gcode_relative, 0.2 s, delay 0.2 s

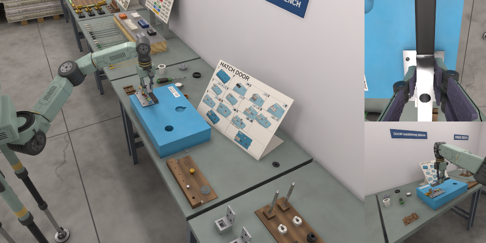R 820 139 189, 0 0 -100, -100 -1 0, 23. Base. Camera 442 -1020 1042, 33 67 -67, 89 -45 0

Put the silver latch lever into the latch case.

G91 G1 X0.9 Y0.9 Z-3.5 A0.0 B0.0 C0.0 S14.8
